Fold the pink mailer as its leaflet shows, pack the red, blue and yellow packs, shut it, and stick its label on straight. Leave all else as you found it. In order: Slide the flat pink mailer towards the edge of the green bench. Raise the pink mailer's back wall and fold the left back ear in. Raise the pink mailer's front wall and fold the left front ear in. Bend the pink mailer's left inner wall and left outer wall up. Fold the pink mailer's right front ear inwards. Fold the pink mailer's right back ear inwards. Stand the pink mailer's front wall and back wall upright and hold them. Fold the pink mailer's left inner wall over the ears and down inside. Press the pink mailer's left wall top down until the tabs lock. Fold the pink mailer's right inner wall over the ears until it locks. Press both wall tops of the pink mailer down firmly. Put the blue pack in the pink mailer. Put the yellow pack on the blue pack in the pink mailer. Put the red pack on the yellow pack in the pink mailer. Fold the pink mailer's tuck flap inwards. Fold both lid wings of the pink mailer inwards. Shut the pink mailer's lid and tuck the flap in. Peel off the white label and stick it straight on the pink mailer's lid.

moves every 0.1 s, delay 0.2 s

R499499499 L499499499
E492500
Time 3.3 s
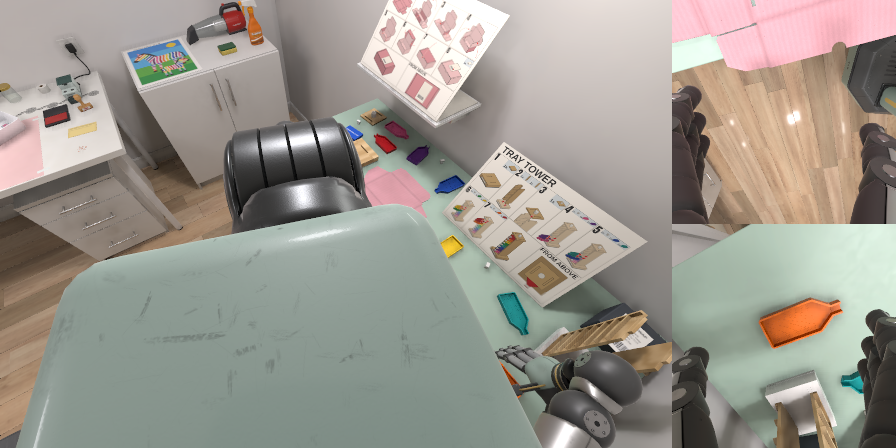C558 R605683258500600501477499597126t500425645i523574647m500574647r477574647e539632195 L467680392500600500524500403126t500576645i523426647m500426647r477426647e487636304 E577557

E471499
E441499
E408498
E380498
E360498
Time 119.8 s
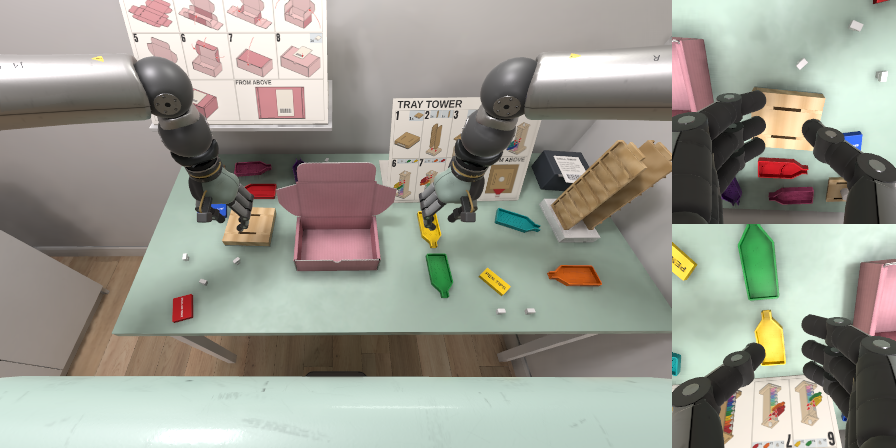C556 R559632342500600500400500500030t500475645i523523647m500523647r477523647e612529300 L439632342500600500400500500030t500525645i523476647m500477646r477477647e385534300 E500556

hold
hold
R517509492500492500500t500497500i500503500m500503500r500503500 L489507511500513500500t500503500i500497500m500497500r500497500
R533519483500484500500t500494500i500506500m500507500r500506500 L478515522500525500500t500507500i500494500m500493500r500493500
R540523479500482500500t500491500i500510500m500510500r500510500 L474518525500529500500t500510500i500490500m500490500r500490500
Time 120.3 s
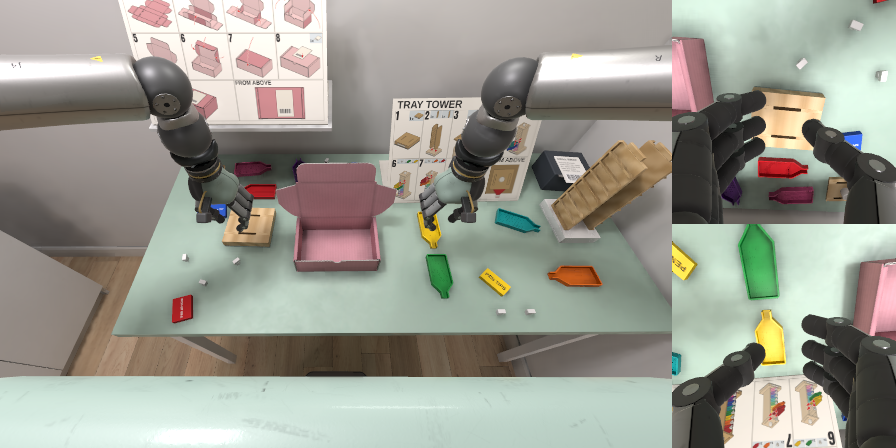C556 R562633341500600500400500495031t500475645i523524647m500523647r477524647e614530299 L437633344500600500400500508031t500525645i523476647m500476646r477476647e385535300 E500556

R541522478500482500500t500490500i500510500m500510500r500510500e529520474 L473517525500530499500t500512500i500489500m500489500r500489500
R540521479500482500500e527522473 L473516525500531499500t500513500i500488500m500488500r500488500
R540521479500481500500m500504500e527525470 L472517526501531500500t500513500i500488500m500488500r500488500e509504508
R539521479500481500500e525526468 L473517526501531500500t500511500i500490500m500490500r500489500e511507510
R540522479500482500500e522523467 L473517526501531500500i500493500m500493500r500493500e510513510
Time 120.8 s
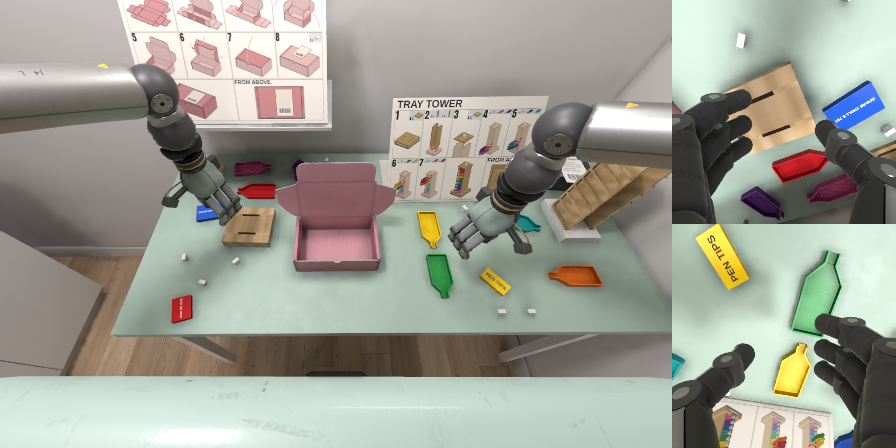C556 R583645330500600500408500462052t500464645i523535647m500534647r477535647e630540283 L422643358500600499419501559061t500540645i523461647m500461647r477461647e386538302 E500556

R539522480500482500500e517517469 L474516525501530500500e510518510
R537520481500483500500e514517470 L473517525501530500500e512520511
R522512487500489499500 L473517525501530500500e514522512
R507503495 L476515523501528499500
L484510514501518500500
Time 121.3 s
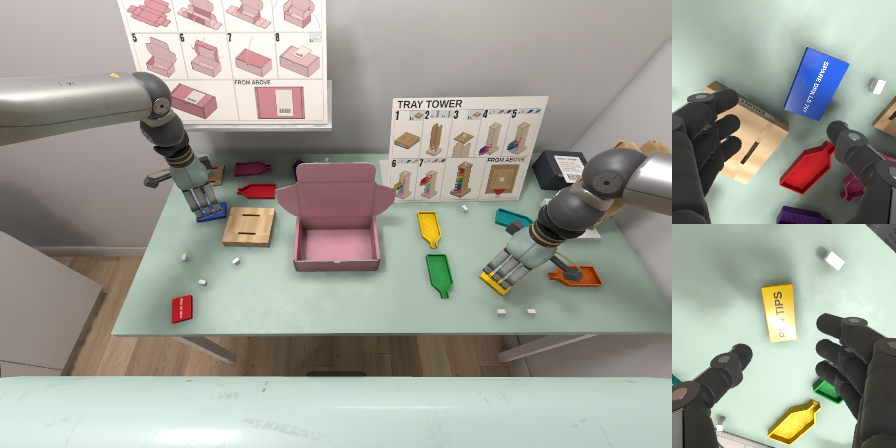C556 R602656321500600500423500436054t500463645i523535647m500535647r477535647e639550267 L407652372500600500464500593074t500546645i523455647m500455647r477455647e392547307 E500556

R499499500500500500500 L493503505
hold
L500498498500500500500
hold
R499499499
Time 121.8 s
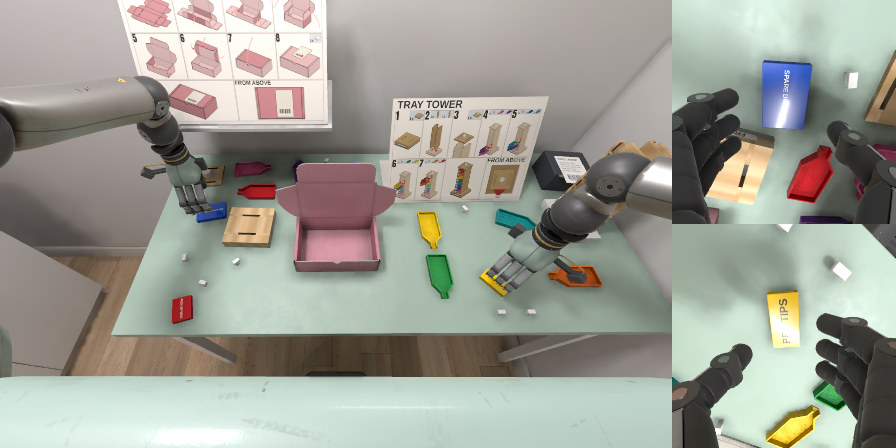C556 R602656321500600500423500436054t500463645i523535647m500535647r477535647e639550267 L403655376500600500480500598074t500547645i523455647m500455647r477455647e395549309 E500556

hold
hold
R499499500
R499499501 L499500500
hold
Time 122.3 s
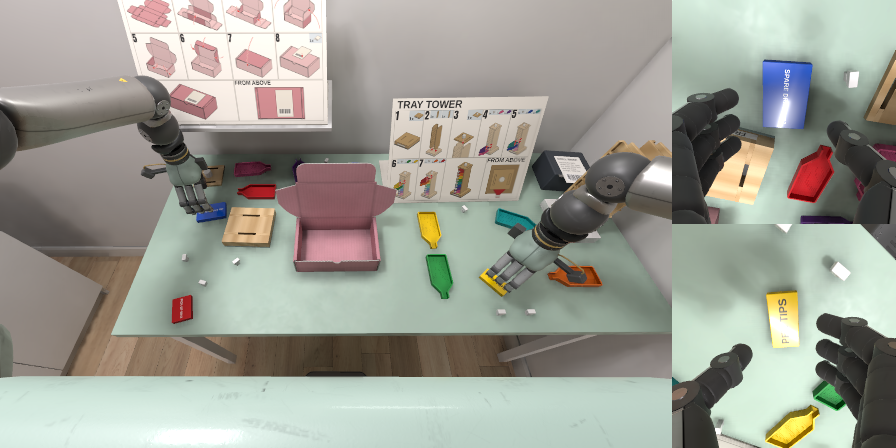C556 R602656321500600500423500436054t500463645i523535647m500535647r477535647e639550267 L403655376500600500480500598074t500547645i523455647m500455647r477455647e395549309 E500556

hold
hold
R500511499 L500510498
R500522499 L499521499500499500500
R499526499 L499527500
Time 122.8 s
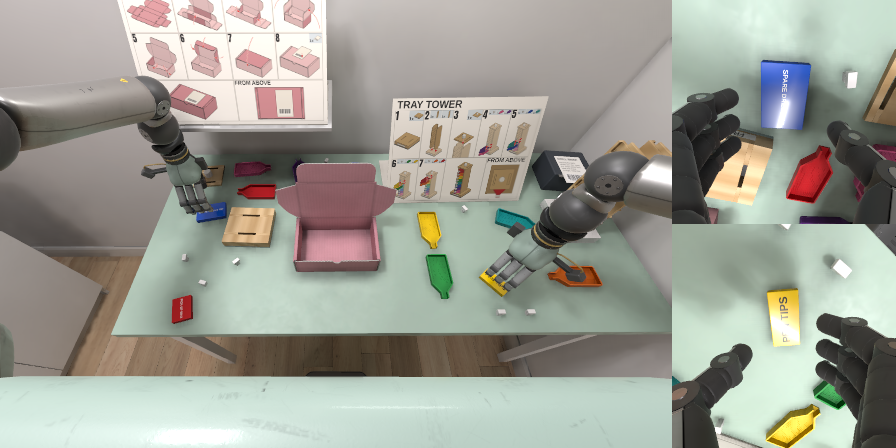C556 R602658321500600500423500436054t500463645i523535647m500535647r477535647e639550268 L403657377500600500480500598074t500547645i523455647m500455647r477455647e396551310 E500556

R499525500 L500526501501499500500e509525505
R500526499 L499527500
R499524498e496514507 L499524498
R500515498 L500514498
R500505499501501500500 L500504499500500500500
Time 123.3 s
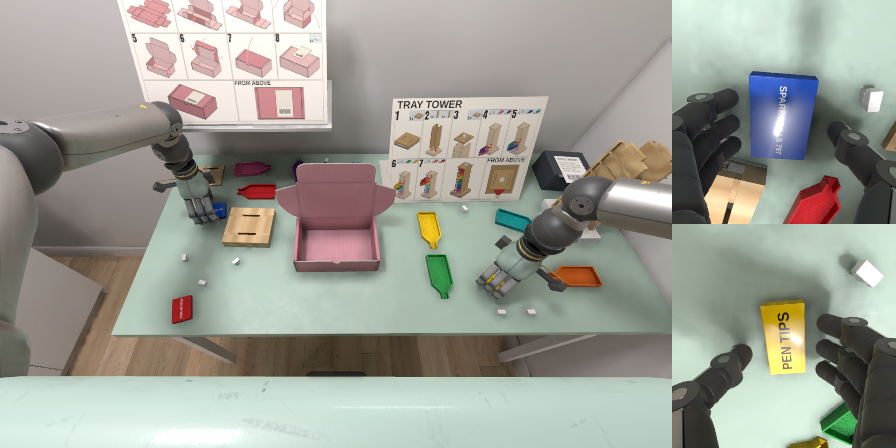C556 R602671321500600499423500436054t500463645i523535647m500535647r477535647e637554272 L403671377500600500478500598074t500547645i523455647m500455647r477455647e399560311 E500556

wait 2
Rt500502500i500499501m500499501r500499501 Lt500498500i500502500m500502500r500502500
Rt500505500i500495500m500495500r500495500 Lt500495500i500505500m500505500r500505500
hold
Lm500505500
Rt500505500i500495500m500495500r500495500 Lt500495500i500505500m500505500r500505500
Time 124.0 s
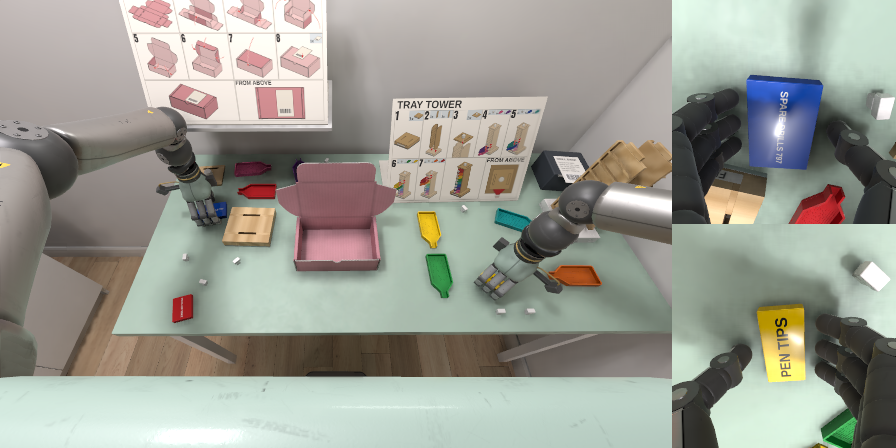C556 R602672322500600500423500436051t500464645i523533646m500533646r477533646e637556273 L403672378500600500478500598070t500545645i523457646m500458646r477457646e402563313 E500556

Rt500505500 Lt500495500i500505500m500505500r500505500
Rt500505500i500495500r500495500 Li500505500m500505500r500505500
Rt500505500m500495500 Lt500495500i500505500m500505500r500505500
Ri500495500r500495500 Lt500495500i500505500m500505500r500505500
Rt500505499 Lt500495500i500505500m500505500r500505500
Ri500495500m500495500r500496500 Lt500495500i500505500m500505500r500505500
Rt500505499r500496500 Lt500495500i500505500r500505500
Rt500505500i500496500r500496500 Lt500495500i500505500m500505500r500505500
Ri500496500m500496500r500496500 Lt500495500i500505500m500505500r500505500
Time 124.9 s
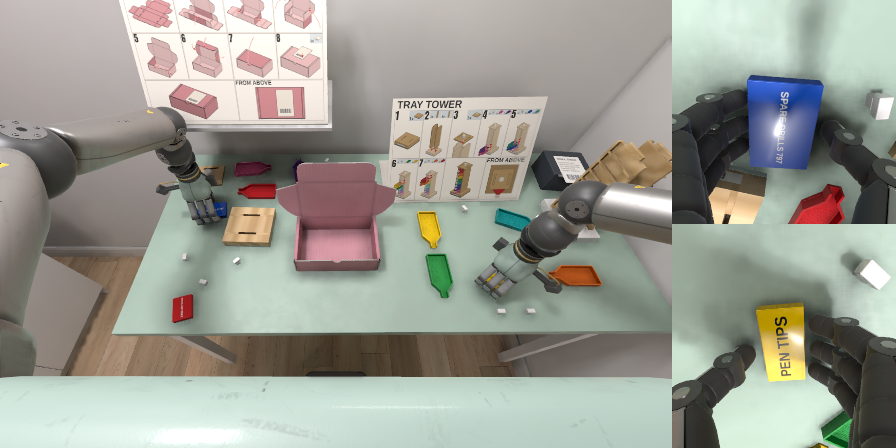C556 R602672322499600500423500436044t500467645i523528646m500529646r477527646e637556273 L403672378500600500478500598059t500540645i523463646m500464646r477463646e402563313 E500556

Rt500504500i500496500m500496500r500496500 Lt500495500i500505500m500505500r500505500
Rt500504500i500496500m500496500r500496500 Lt500495500i500505500m500505500r500505500
Rt500504500i500496500r500496500 Lt500495500i500505500m500505500r500505500
Ri500496500r500496500 Lt500499500i500505500m500505500r500505500
Rt500505500i500496500r500496500 Lt500498500i500501500m500501500r500501500
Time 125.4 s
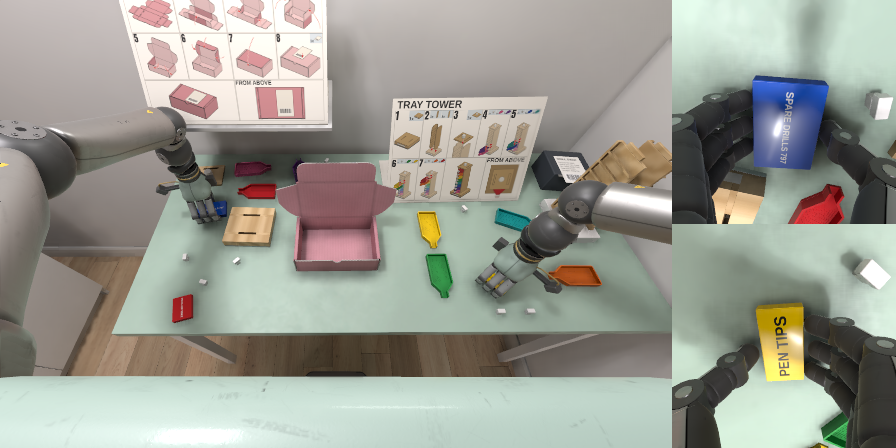C556 R602672322500600500423500436041t500470645i523525646m500528646r477523646e637556273 L403672378500600500478500598053t500538645i523468646m500467646r477467646e402563313 E500556

Ri500496500m500500501r500496500 Lt500493499i500502500m500502500r500502500
Rt500502500i500496500r500496500 Lt500488498i500504499m500504499r500504499
Rt500501500i500501500r500501500 Lt500487498i500505499m500505499r500505499
Rt500505499i500499500m500498500r500499500 Li500506499m500506499r500506499
Rt500509498i500497499m500496499r500497499
Rt500512497i500495499m500494499r500495499
hold
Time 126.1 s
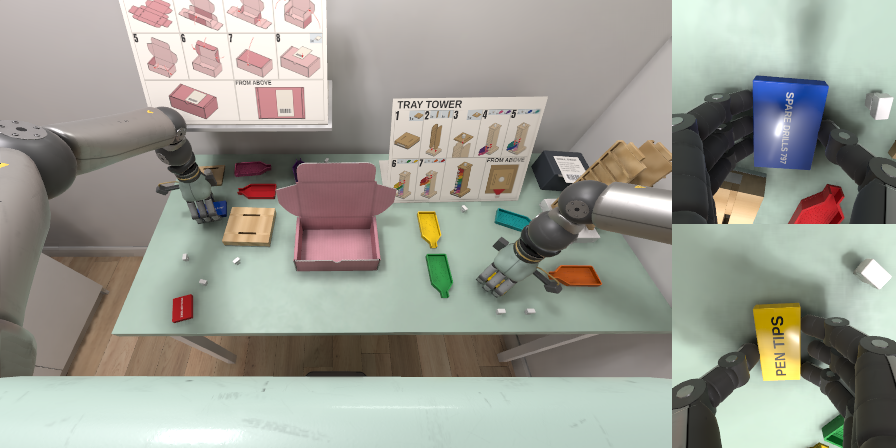C556 R602672322500600500423500436040t500471645i523522646m500528646r477520646e637556273 L403672378500600500478500598051t500536645i523468646m500468646r477468646e402563313 E500556

Ri500494499r500494499
Rm500498500
hold
R500501498 L500499498
R498483500 L502482497
R493463503500501500500 L505463493500498500500
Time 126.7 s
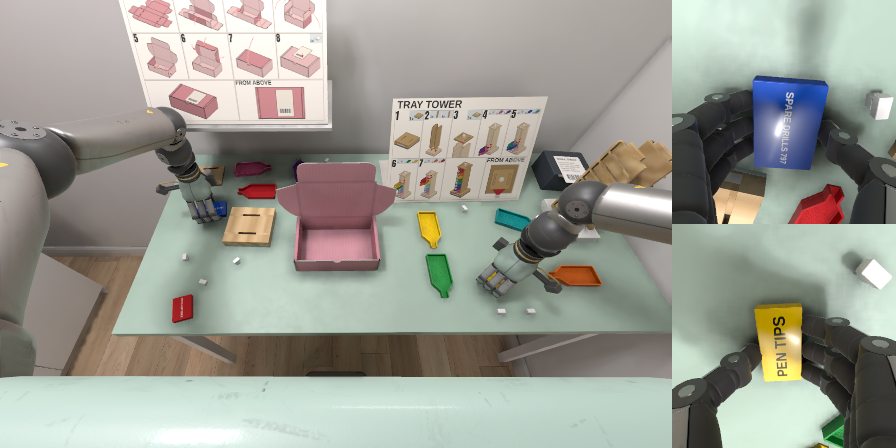C556 R602672322500600500423500436032t500473644i523522646m500522646r477520646e637556273 L403672378500600500478500598050t500536645i523468646m500468646r477468646e401563312 E500556

R479459509500509500500i500493498r500493498 L514459481500492500500
R466469514500518500500 L524470468500485500500
R457478520500522499500 L530480464500482500500
R455482523500523499500 L531485464500482500500
R455483524500523500500e474493540 L533486463499482500500
